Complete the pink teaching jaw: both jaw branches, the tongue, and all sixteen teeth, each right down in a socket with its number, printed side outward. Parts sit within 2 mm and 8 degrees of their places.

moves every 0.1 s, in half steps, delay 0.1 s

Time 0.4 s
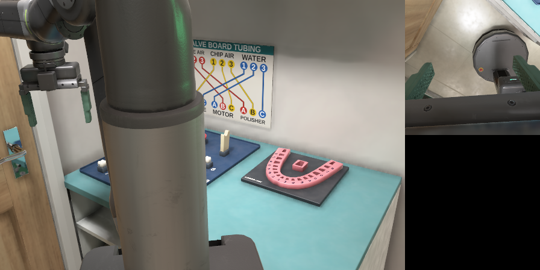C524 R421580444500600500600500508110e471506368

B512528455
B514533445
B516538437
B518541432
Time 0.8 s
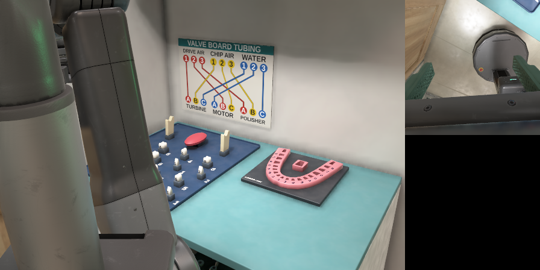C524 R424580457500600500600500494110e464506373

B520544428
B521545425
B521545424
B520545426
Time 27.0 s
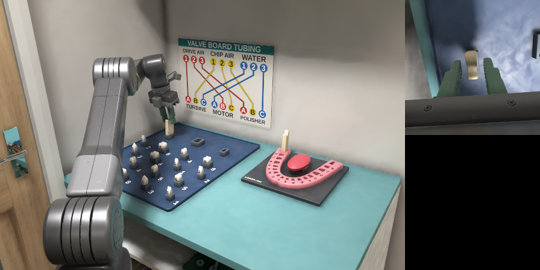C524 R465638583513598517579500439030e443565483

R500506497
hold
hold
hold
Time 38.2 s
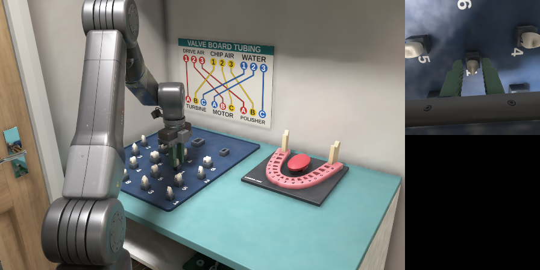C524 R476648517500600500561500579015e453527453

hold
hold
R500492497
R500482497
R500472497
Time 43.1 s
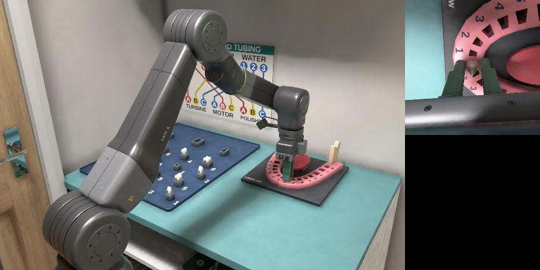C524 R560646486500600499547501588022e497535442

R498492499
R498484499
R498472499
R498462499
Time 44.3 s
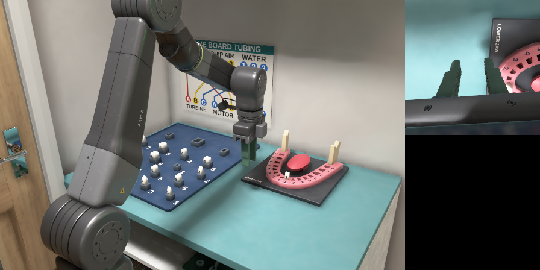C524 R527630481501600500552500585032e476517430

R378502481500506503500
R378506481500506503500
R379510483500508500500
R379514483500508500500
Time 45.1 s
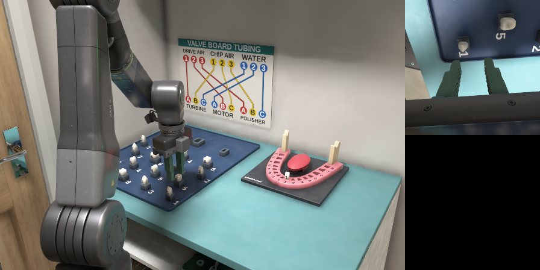C524 R477636474500600500561500579032e452508418

R484520498
R496508499
hold
R500500500500502500500
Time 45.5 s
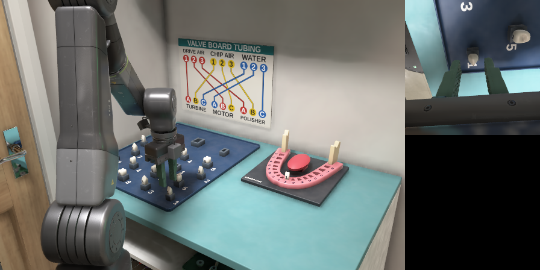C524 R473640474500600500561500579032e450509421

hold
hold
R500510497
R498524499
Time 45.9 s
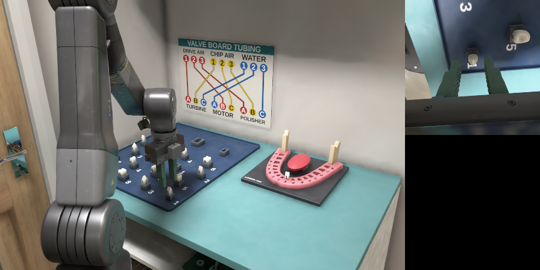C524 R473640474500600500561500579032e450509421

R500530500
R500528500
R501522498
R501514498500500500468
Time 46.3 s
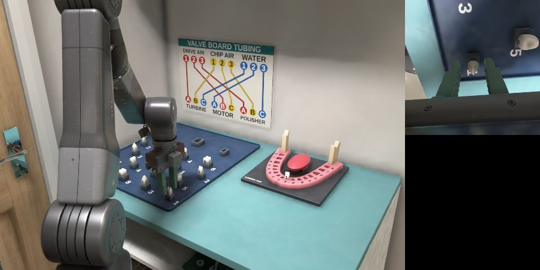C524 R473647474500600500561500579032e451512427

R500508497
hold
hold
hold
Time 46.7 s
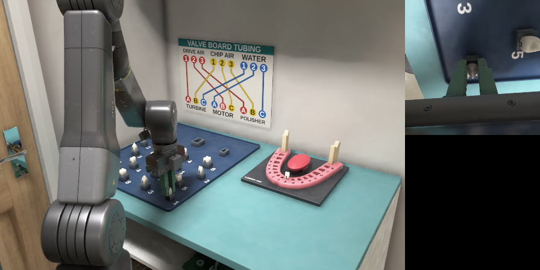C524 R473648474500600499561501579014e451512429

hold
R500498500
R500490500
R501482498
R500474497
R504466498
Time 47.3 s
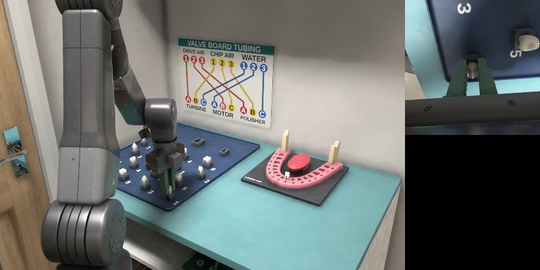C524 R473645474500600500561500579014e451511425

R523456503
R548452507500502500500
R579456513500504500500
R601462517500506500500
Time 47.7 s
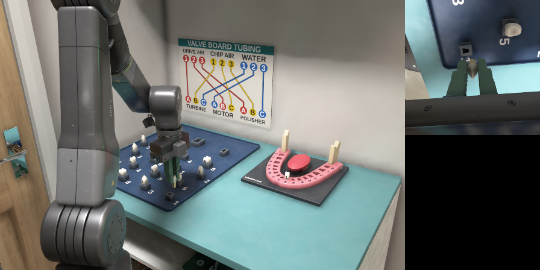C524 R478637475500600500562500579014e452509420

R612470518500506500500
R617476519500506497500
R617480519500506497500
R617484519501506498500
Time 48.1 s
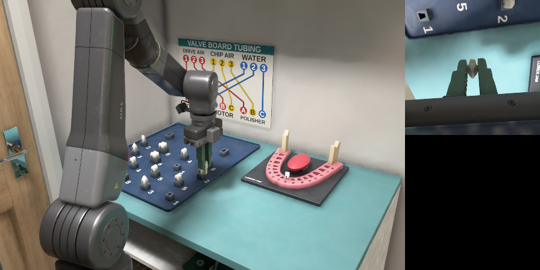C524 R502630479499600500565501576014e461511423

R617488519501506498500
R617492519500506500500
R617496519498506499500
R615502518500506497500
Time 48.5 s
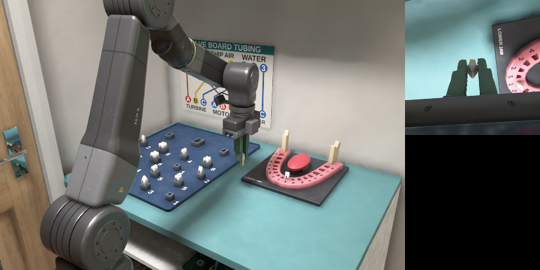C524 R529627484499600500569501573014e475517430

R603512517501504498500
R585518515501504498500
R554522509
R525520504
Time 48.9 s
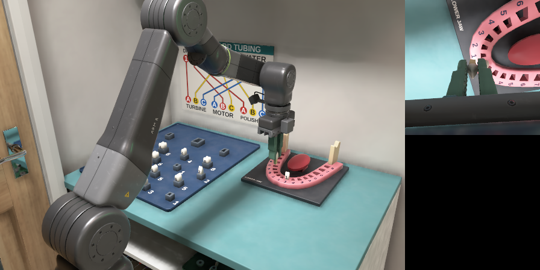C524 R553630488499600500572501570014e490528438

R507512501
hold
hold
hold
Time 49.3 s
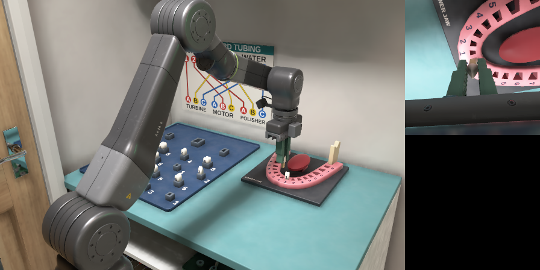C524 R556633488500600500572500570014e491529439

R498514499
R498530499
R498534499
R498528499
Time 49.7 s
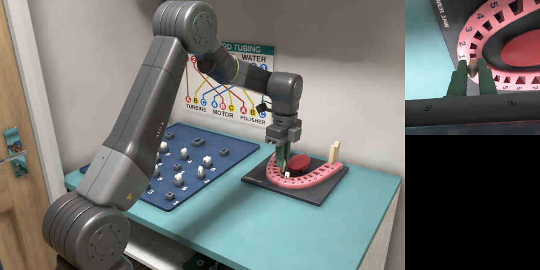C524 R556638489500600500572500570014e493531440

R498524499
R498520499
R498518499
R498516499
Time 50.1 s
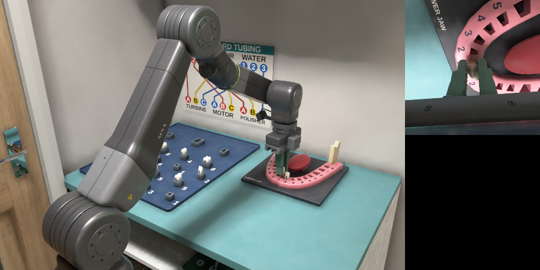C524 R556643488500600500572500570014e494533442

R498512499
R498508499
R498504499
hold
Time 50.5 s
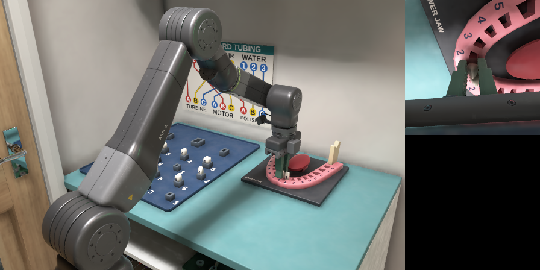C524 R556646489500600500572500570014e495534443

hold
R498500499500500500510
R498500499500500500508
hold
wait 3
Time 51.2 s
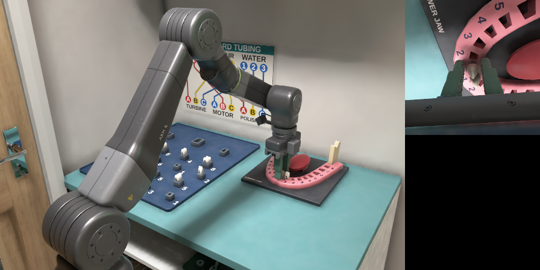C524 R556646489500600500572500570024e495534443

R498496499
R498488499
R498478499
R498466499
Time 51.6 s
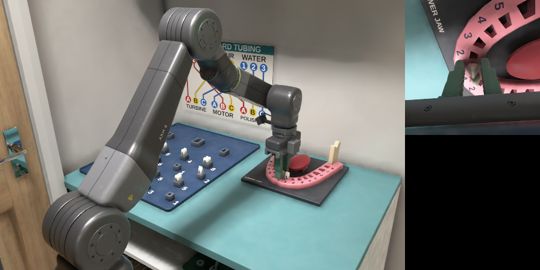C524 R556644489500600500572500570022e494533442

R493456499
R471454505500498500500
R440458512500496500511
R409466520500494500500
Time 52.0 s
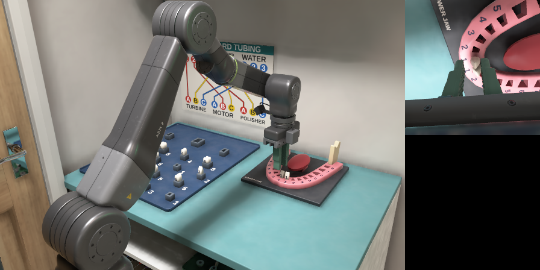C524 R551635489500600500571500571022e488527439

R388478524500494500500
R378490527500492500500
R378498527500492500500
R378506527502492501500
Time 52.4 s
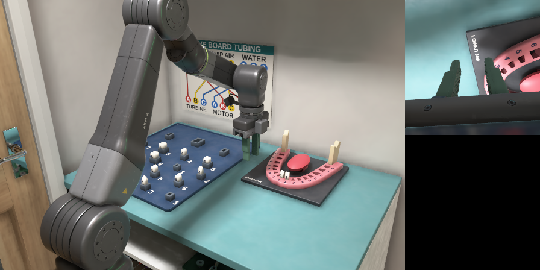C524 R530632494500600500567500574033e477522438

R381512527500492503500
R393520524499492502500
R410528519500494500500
R440528512
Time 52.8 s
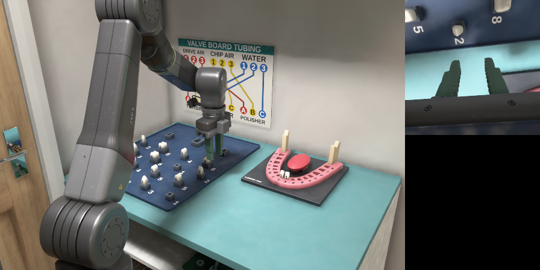C524 R504635501500600500563500578033e465519439

R469524504502498501500
R490514500
hold
hold
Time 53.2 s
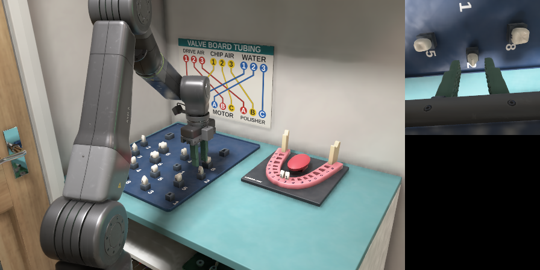C524 R495640503500600500561500579033e461520442

hold
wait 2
R502498497
hold
hold
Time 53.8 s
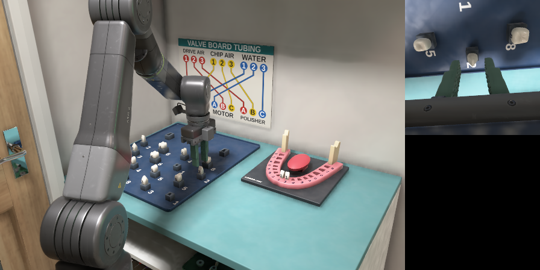C524 R496640502500600500561500579033e461520441

hold
R498510499
R500522497
R500530497
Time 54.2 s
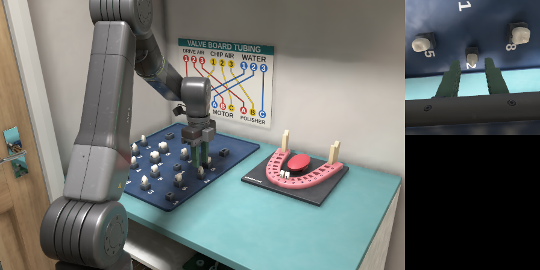C524 R496642502500600500561500579033e462521443

R500530497
R500522497
R498514499500500500467
hold
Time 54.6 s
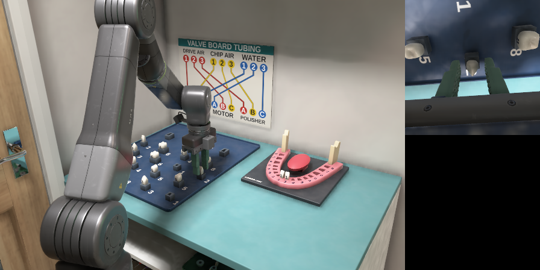C524 R496648502500600500561500579033e463523446

hold
hold
hold
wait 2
R500492497
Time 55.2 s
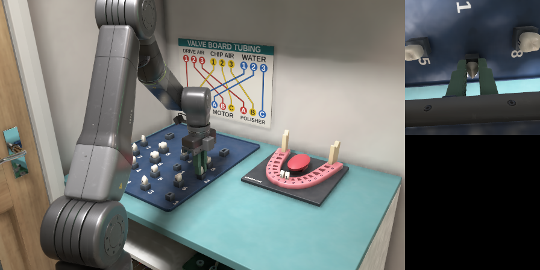C524 R496648502500600500561500579015e463523446

R500482497
R500472497
R504464498
R525456494500506500500
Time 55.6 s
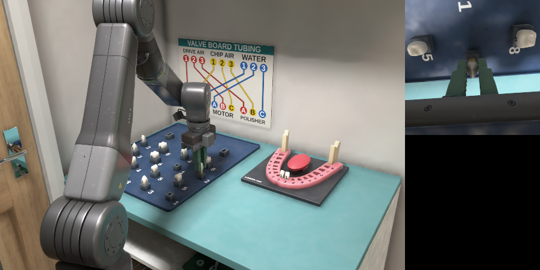C524 R496642502500600500561500579015e462521443

R550452488500512500500
R581454484500518500500
R604460479500524500500
R614470477500528500500
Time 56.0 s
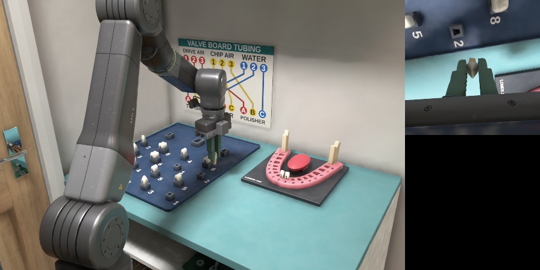C524 R513633499500600500572500570015e469520438

R617476476500528500500
R620482476498528499500
R617490476498528499500
R606500478501524498500
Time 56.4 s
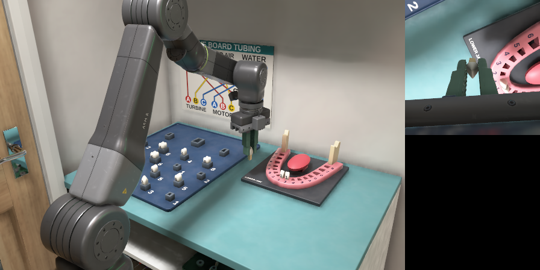C524 R536629495499600500584501555015e478523438

R590508481501520498500
R560516488500514497500
R529520495498508499500
R508510496
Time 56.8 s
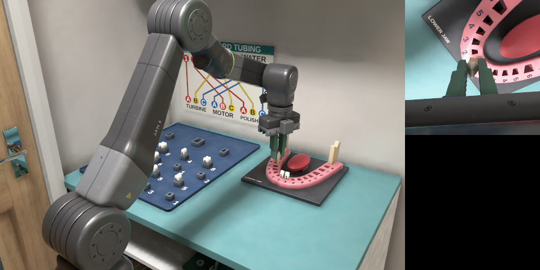C524 R554632492500600500590501543015e490530440

R500502497
R498498499501500498500
hold
hold
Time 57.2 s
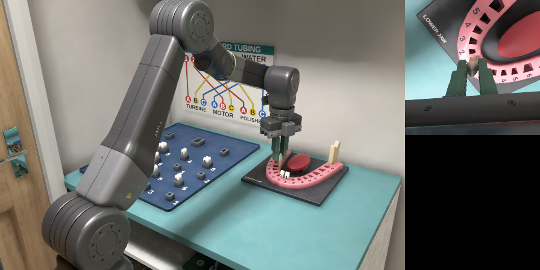C524 R554633492500600500591500542015e491530440

hold
hold
R496500499
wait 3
R498514499
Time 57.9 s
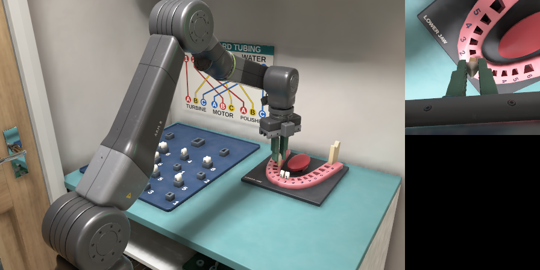C524 R554633492500600500591500543015e490530440

R498528496
R498532496
R498528499
R498526499
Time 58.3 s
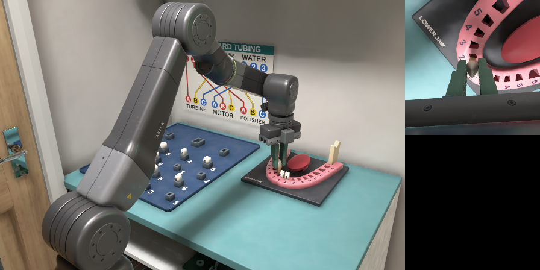C524 R553639491500600500591500542015e492531442

R498522499
R498516499
R498514499
R498514499
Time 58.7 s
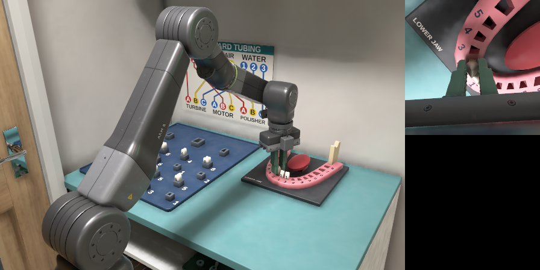C524 R554644492500600500591500543015e493533444

R498510499
hold
hold
R497502498500500500510
R497502498500500500508
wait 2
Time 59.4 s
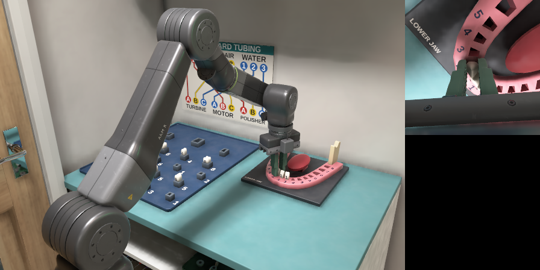C524 R554645492500600500590500543015e493534444

hold
hold
R500496500
R500488500
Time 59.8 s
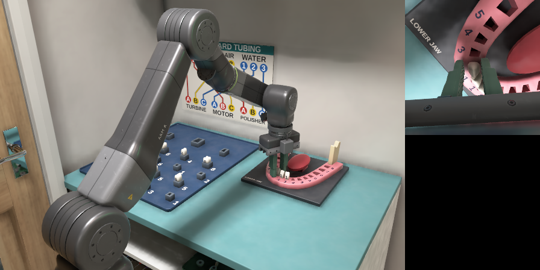C524 R553646491500600500590500543023e493534444

R498478499
R498466499
R494458501
R472456516500496500500
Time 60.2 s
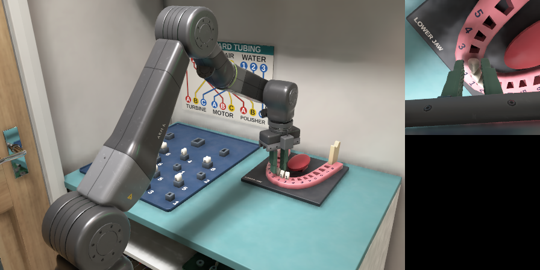C524 R553642492500600500590500543023e492532443

R446458534500494500510
R420466552500492500500
R403476564500488500500
R393482569500486500500
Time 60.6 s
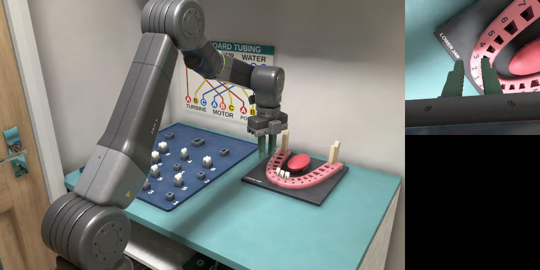C524 R540632501500600500588500547033e481528444

R393488569502488501500
R395492568502488501500
R395494568500486500500
R393496569499486502500
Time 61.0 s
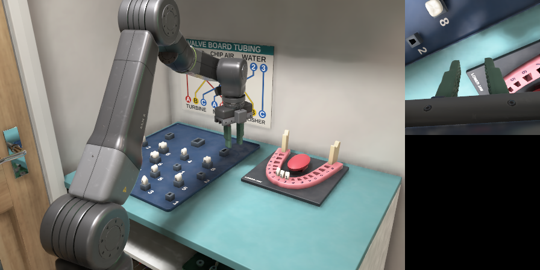C524 R516630517500600500583500556033e469527449

R393498569500488503500
R396498569502488501500
R396500569502488501500
R395504568500488500500
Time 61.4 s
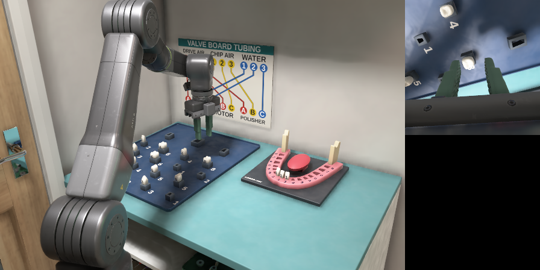C524 R496630531500600500578500563033e461530455

R395504568500486500500
R395506568502486501500
R397508567502488501500
R397512567502488501500
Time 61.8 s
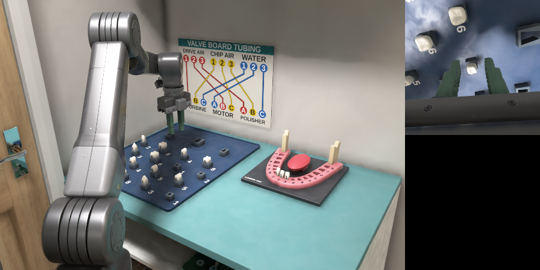C524 R472631546500600499571500571033e450537464

R399516566502488501500
R406522559502488501500
R420526552502490501500
R447524532502494501500
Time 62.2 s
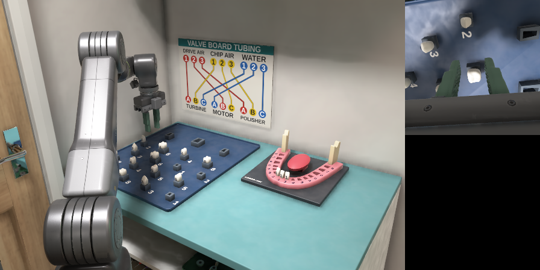C524 R450635561500600500564500577033e439549473

R473522515
R492510504500498500500
hold
R501498498
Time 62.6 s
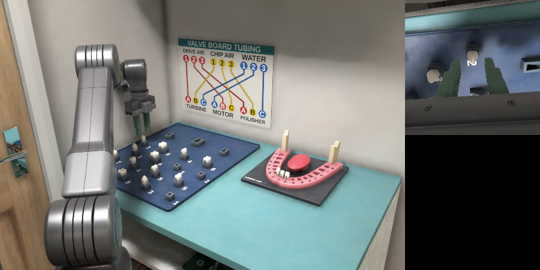C524 R442640567500600499561500579033e435556478

hold
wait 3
R504496495
hold
hold
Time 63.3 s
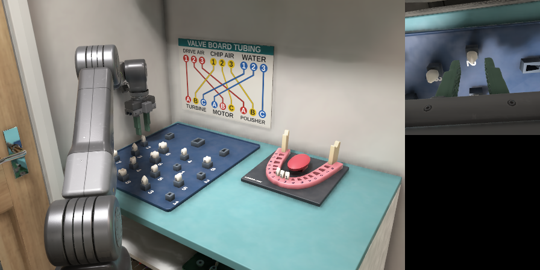C524 R442640567500600499561500579033e435556478

hold
R500510497
R498522496
R498528496
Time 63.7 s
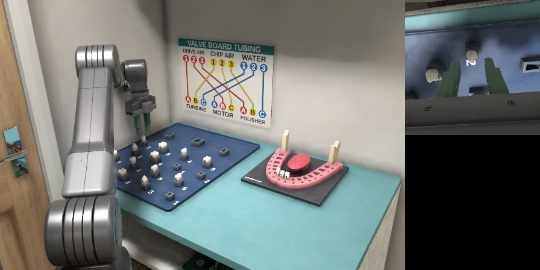C524 R442642566500600499561501579033e435557478

R500526497
R500522497
R501516498502500501467
hold
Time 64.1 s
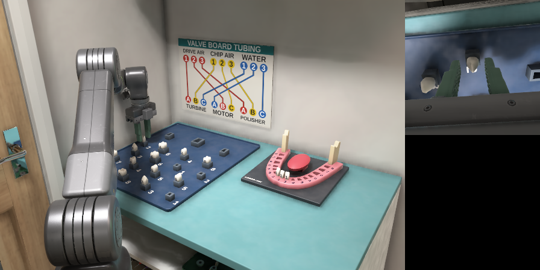C524 R442647566500600499561501579033e435558479

hold
R500498497
hold
hold
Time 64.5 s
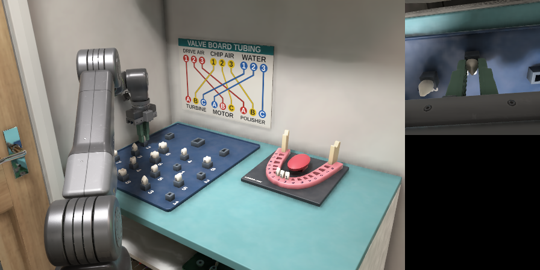C524 R442648566499600500561500579015e435559479

R500496497
R500490497
R500482497
R501472498
R505464494
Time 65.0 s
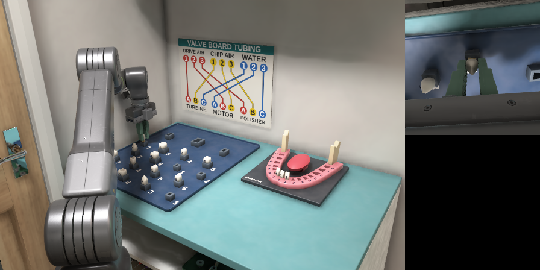C524 R442646566499600500561500579015e435558479

R525458481500498500500
R550456465500494500500
R576460447500490500500
R594466434500488500500
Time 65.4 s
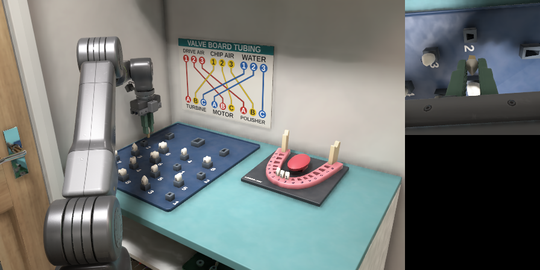C524 R452636560499600500558500582015e441547472

R601472429500488500500
R603476428498488499500
R603480428498488499500
R603482428500488500500
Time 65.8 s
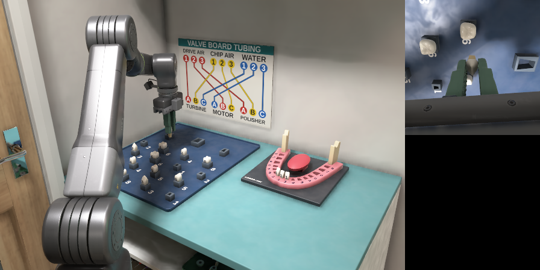C524 R472632546499600500551500586015e449538465

R603484428500488500500
R605486427498488499500
R603488428500488497500
R603490428501488498500
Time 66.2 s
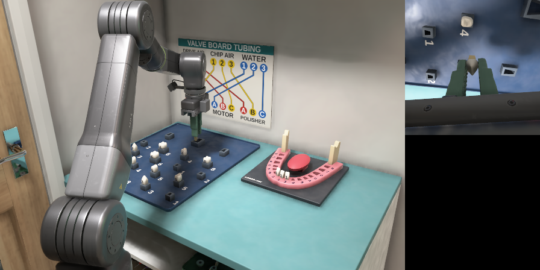C524 R496629530499600500542500591015e460530455

R605492427500488500500
R603492428498488499500
R603494428498488499500
R603494428500488500500
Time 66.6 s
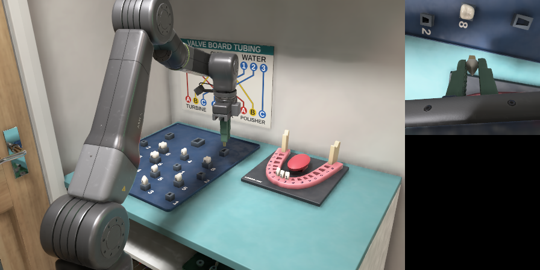C524 R522627513500600500532500595015e473526446

R603496428500488500500
R603500428498488499500
R603504428498488499500
R602506430501488498500
